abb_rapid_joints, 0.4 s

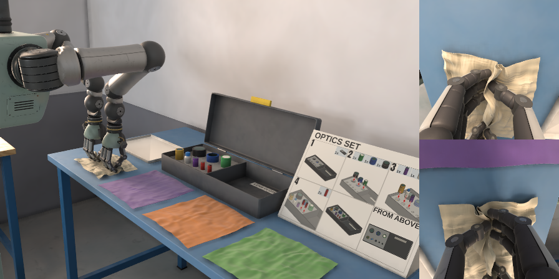R joints 96 10 -122 106 -58 1 7, 412 -25 17, -6 1 -100, -100 5 6, 0, tips 0 -6 142, 23 6 145, 0 11 146, -23 6 145. L joints 97 25 -124 115 -59 -7 -7, 420 120 19, -1 0 -100, 100 -5 -1, 0, tips 0 7 143, 23 -5 145, 0 -11 147, -23 -4 145. Torso joints 791. Base. Camera -426 -1441 647, 66 69 -30, 73 -69 2
T_ROB_R: MoveAbsJ [96.2,9.7,-122.0,106.2,-58.0,0.7,6.9], vmax, fine, tool0;
T_ROB_R: g_MoveTo 0.0;
T_ROB_R: Set_thumb [0.0,-5.9,141.8];
T_ROB_R: Set_index [23.0,6.1,144.7];
T_ROB_R: Set_middle [0.0,11.4,146.2];
T_ROB_R: Set_ring [-23.0,6.3,144.7];
T_ROB_L: MoveAbsJ [97.1,25.2,-124.3,115.0,-58.6,-6.5,-7.2], vmax, fine, tool0;
T_ROB_L: g_MoveTo 0.0;
T_ROB_L: Set_thumb [0.0,6.8,143.0];
T_ROB_L: Set_index [23.0,-5.0,144.7];
T_ROB_L: Set_middle [0.0,-10.6,147.0];
T_ROB_L: Set_ring [-23.0,-3.5,144.6];
Set_torso [790.6];
Set_base [0.0,0.0,0.0];

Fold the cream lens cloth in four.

T_ROB_R: MoveAbsJ [98.5,10.2,-120.5,108.9,-59.7,0.7,9.0], vmax, fine, tool0;
T_ROB_R: Set_thumb [0.0,-0.9,139.6];
T_ROB_R: Set_index [23.0,5.5,144.6];
T_ROB_R: Set_middle [0.0,4.4,144.2];
T_ROB_R: Set_ring [-23.0,5.0,144.1];
T_ROB_L: MoveAbsJ [99.2,25.9,-123.0,116.7,-60.2,-5.0,-6.1], vmax, fine, tool0;
T_ROB_L: Set_thumb [0.0,-0.3,139.7];
T_ROB_L: Set_index [23.0,-3.4,144.0];
T_ROB_L: Set_middle [0.0,-3.4,144.3];
T_ROB_L: Set_ring [-23.0,-2.5,143.8];
Set_base [-0.1,0.1,0.0];
